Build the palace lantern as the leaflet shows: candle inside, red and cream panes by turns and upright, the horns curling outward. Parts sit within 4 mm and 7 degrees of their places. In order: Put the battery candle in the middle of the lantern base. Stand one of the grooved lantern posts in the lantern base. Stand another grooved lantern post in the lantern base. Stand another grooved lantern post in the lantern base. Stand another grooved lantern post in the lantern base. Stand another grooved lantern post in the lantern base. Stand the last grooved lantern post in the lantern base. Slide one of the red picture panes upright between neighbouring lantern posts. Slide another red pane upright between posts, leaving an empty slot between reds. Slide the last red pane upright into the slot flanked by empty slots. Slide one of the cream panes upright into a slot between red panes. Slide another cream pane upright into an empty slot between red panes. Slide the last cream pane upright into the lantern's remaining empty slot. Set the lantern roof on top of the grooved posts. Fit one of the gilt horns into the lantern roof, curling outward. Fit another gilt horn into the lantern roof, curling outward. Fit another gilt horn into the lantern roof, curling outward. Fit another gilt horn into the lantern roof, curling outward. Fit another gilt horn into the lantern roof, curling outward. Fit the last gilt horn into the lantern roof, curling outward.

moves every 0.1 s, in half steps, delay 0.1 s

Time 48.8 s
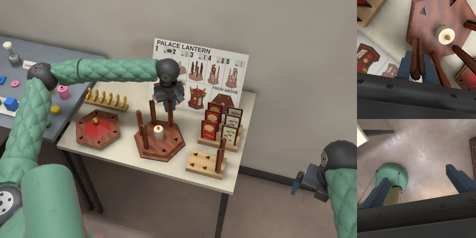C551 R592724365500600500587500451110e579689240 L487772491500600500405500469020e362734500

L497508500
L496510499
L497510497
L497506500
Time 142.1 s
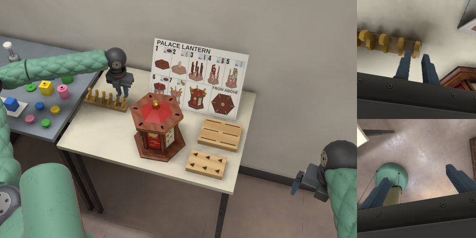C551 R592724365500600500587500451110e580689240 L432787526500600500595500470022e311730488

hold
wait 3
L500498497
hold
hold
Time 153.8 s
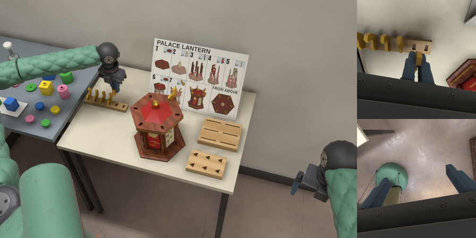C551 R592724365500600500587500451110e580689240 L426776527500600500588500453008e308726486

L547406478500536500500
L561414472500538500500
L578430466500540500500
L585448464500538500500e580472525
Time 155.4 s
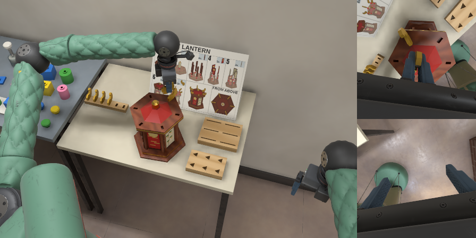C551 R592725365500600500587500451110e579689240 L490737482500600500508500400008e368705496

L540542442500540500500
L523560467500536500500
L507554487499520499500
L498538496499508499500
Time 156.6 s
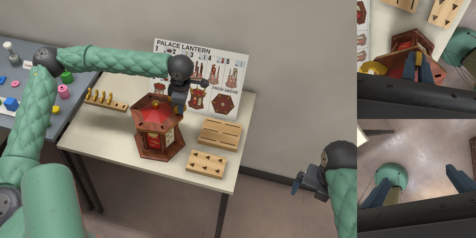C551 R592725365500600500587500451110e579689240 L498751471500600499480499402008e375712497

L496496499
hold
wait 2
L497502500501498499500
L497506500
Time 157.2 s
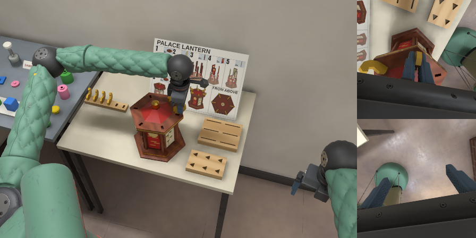C551 R592725365500600500587500451110e579689240 L498751472500600500480500402008e375712497

L497508500
L497508500
L496508499
L496508499
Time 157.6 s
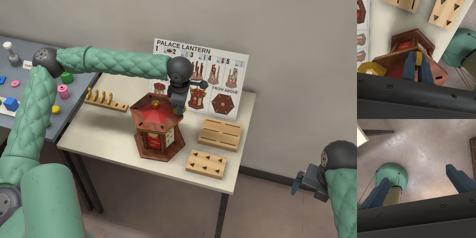C551 R592725365500600500587500451110e579689240 L498753472500600500481500402008e375713498

L499508499
L499506499
L497506500e508502500
L497508500
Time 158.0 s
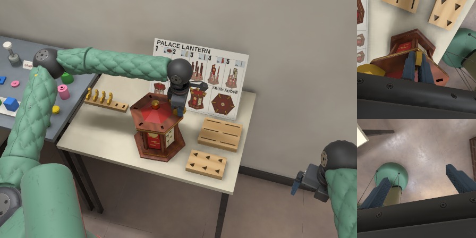C551 R592725365500600500587500451110e579689240 L498755472500600500481500402008e375714498

hold
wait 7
L497498497500500500514
hold
hold
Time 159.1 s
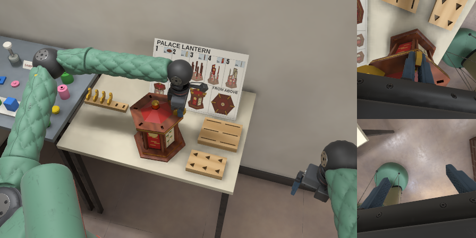C551 R592725365500600500587500451110e579689240 L498756471500600500481500402021e375713498

L497498500
hold
hold
L497490500
L497478500
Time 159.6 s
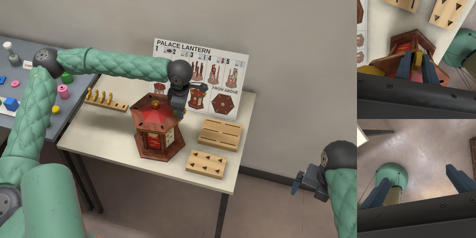C551 R592725365500600500587500451110e579689240 L498756472500600500481500402022e375713498

L496456499501504499500
L494430500501512499500
L482426516500526500500
L459448544500544500500e472500501
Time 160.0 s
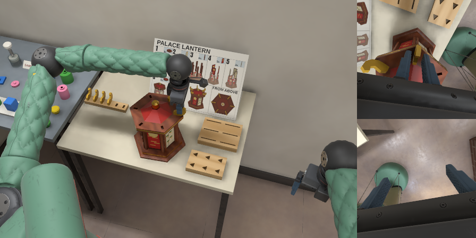C551 R592725365500600500587500451110e579689240 L497746472501600500475501403022e374709497

L439478569500552500500e446514505
L429506579500544500500e439530506
L426522579500536500500e438536505
L428530578500536500500e436540504
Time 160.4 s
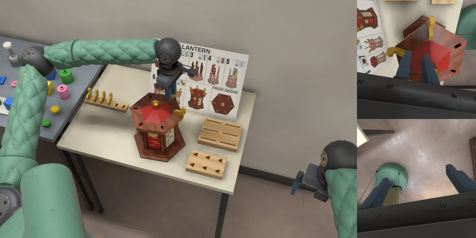C551 R592724365500600500587500451110e579689240 L485743487501600500444500417022e359714498

L428532575500536500500e441540502
L425534572501538501500e438538499
L419536569501540501500e433534495
L415534565500540500500
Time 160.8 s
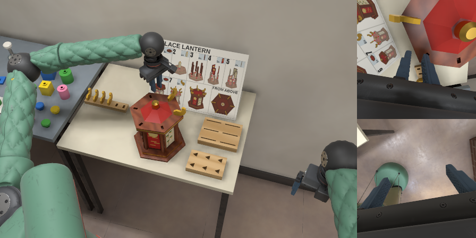C551 R592725365500600500587500451110e580689240 L470750503500600500423500436022e344721497

L413534561500540500500
L411534554500540500500
L407536550501540501500e429528483
L404536547500538500500e427522479
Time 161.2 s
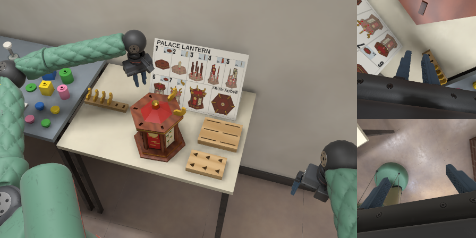C551 R592724365500600500587500451110e580689240 L451758515500600499408500461022e327728494

L404534542501538499500
L404538539501536499500
L405546537500536500500
L409554536501538501500
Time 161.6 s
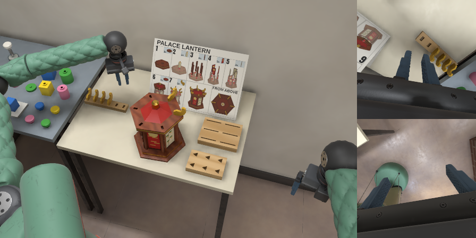C551 R592724365500600500587500451110e580689240 L431767525501600500401501487022e310734488

L420564530501542501500e445526474
L440572521500544500500e461526480
L458570516500542500500e473522485
L479554508500530500500e493518496
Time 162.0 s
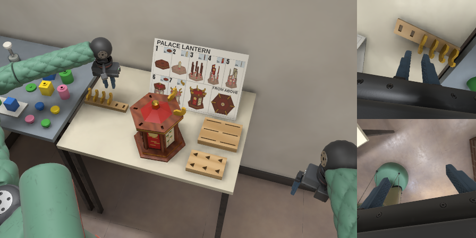C551 R592724365500600500587500451110e580689240 L416781531500600499402500519022e300739482

L493528502500516500500
L496510499500506500500
hold
hold
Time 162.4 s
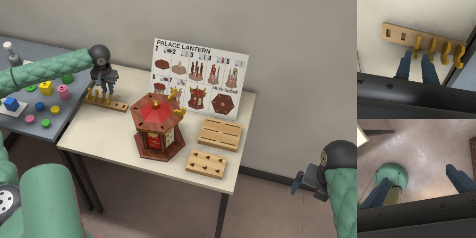C551 R592724365500600500587500451110e580689240 L415787531500600499404500529022e299741482

hold
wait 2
L501498499
L503498497
hold
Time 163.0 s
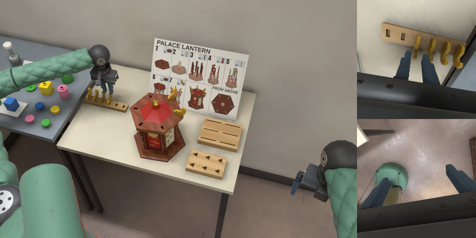C551 R592724365500600500587500451110e579689240 L415787531500600500404500529022e299741482

hold
hold
L497510500
L496526502501502501500
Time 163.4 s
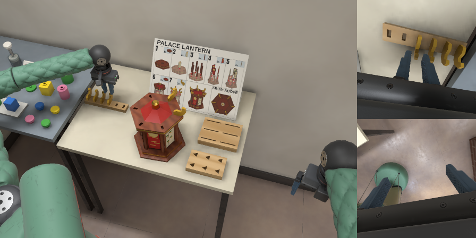C551 R592724365500600500587500451110e579689240 L415789531500600500404500529022e299741482

L496546502
L497556500
L496550499
L499532499
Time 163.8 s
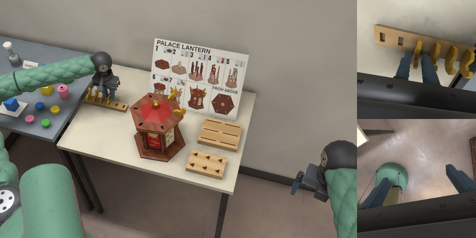C551 R592724365500600500587500451110e580689240 L415800532499600500405499530022e299745482

L499514499
hold
hold
L499496499501500499478
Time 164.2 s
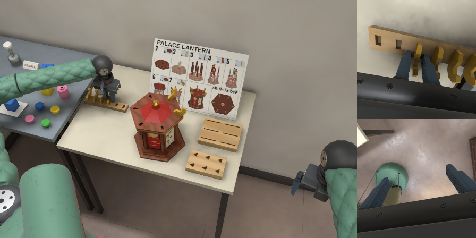C551 R592724365500600500587500451110e580689240 L415801531499600500405499530022e299746482

hold
hold
hold
hold
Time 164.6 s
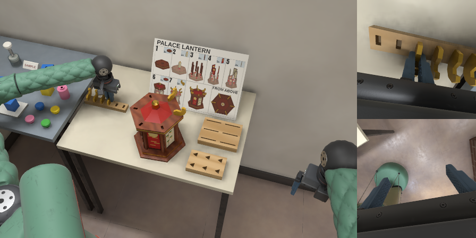C551 R592724365500600500587500451110e580689240 L415801531500600501405500530008e298746482

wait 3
L499484499
L501466499500498500500
L510442493499492499500e515478511
L523424484500486500500
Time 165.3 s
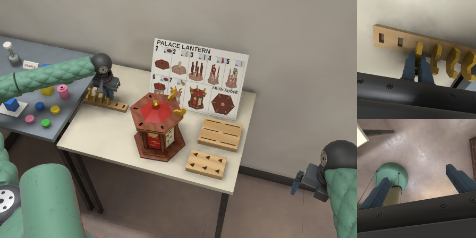C551 R592724365500600500587500451110e580689240 L416795531500600500404500528008e299743482

L543418472499482501500
L558418461499482501500
L566422458500480500500
L569422455500480500500e560472529
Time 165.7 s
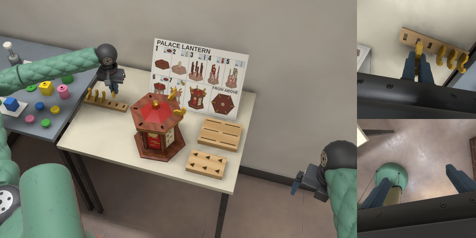C551 R592725365500600500587500451110e580689240 L427778524500600500401500514008e307738487

L569424455499480499500e566468529
L569422455499480499500e568468527
L568424456500480500500e572466526
L568426456500480500500e572464523
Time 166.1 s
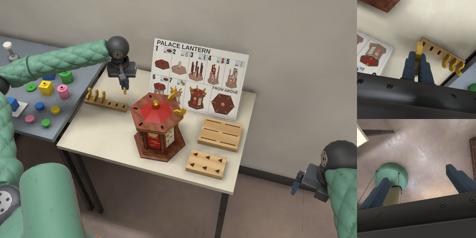C551 R592725365500600500587500451110e580689240 L444760513500600500400500497008e320730492

L568424456499478499500e571462520
L568424456499478499500
L568428456500478500500
L568438454500478500500
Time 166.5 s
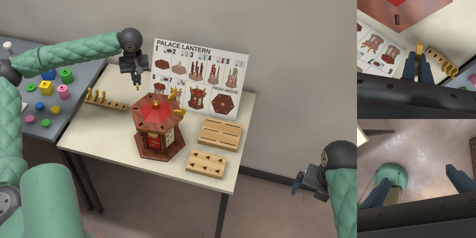C551 R592725365500600500587500451110e580689240 L459745504500600500402500481008e335722495

L552480464500476500500
L534524475500478500500e534500507
L514542491499486499500e514514505
L501530499
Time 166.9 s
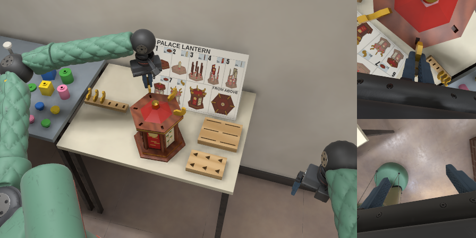C551 R592725365500600500587500451110e579689240 L466749500500600499405500468008e343720497

L496516499
L497504497
hold
hold
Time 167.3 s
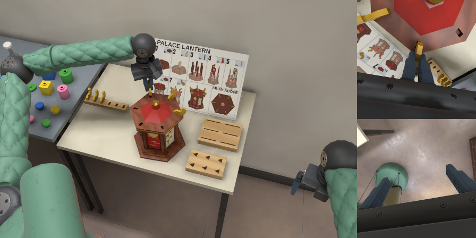C551 R592725365500600500587500451110e579689240 L466750500500600499405500469008e343721497

hold
hold
L494498500
L494498500
hold
